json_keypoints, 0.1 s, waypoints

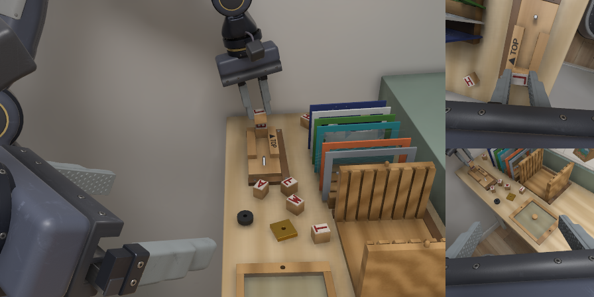R 377 -138 269, 53 58 -62, 72 -69 -4, 110. L 504 329 86, 16 -8 -98, -98 -11 -15, 24. Camera 451 -374 488, -3 82 -57, 100 -2 -8
{"right": {"points": [314.0, -207.9, 343.0, 330.2, -93.1, 271.1, 424.2, -182.8, 266.5]}, "left": {"points": [484.8, 338.0, 204.0, 483.0, 326.2, 82.6, 525.7, 331.2, 89.3]}}

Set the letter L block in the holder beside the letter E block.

{"right": {"points": [314.0, -208.7, 342.4, 330.4, -93.9, 270.6, 424.4, -183.6, 266.1]}, "left": {"points": [486.1, 334.5, 190.6, 496.8, 321.7, 71.3, 516.5, 321.0, 74.8]}}
